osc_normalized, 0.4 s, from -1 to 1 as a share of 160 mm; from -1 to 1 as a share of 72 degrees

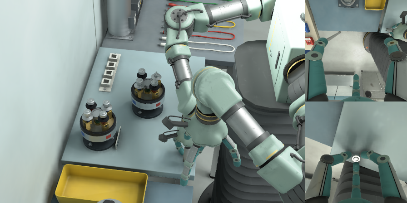R 344 145 16, -1 0 -100, -16 -99 0, 27, tips 0 -22 146, 19 11 146, -19 11 146. L 329 412 329, 0 0 -100, 45 -89 0, 142, tips 0 82 147, 71 -41 147, -71 -41 147. Base. Camera 429 1178 1266, 2 -71 -70, -100 -5 2

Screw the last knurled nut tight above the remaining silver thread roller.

[0.001, -0.003, 0.000, 0.000, 0.000, 0.000, 0.91, 0.000, 0.034, 0.000, -0.006, -0.009, 0.001, 0.009, -0.010, 0.000, 0.000, 0.000, 0.000, 0.000, 0.000, 0.000, -1.00, 0.000, 0.000, 0.000, 0.000, 0.000, 0.000, 0.000, 0.000, 0.000, 0.000, 0.000, 0.000]
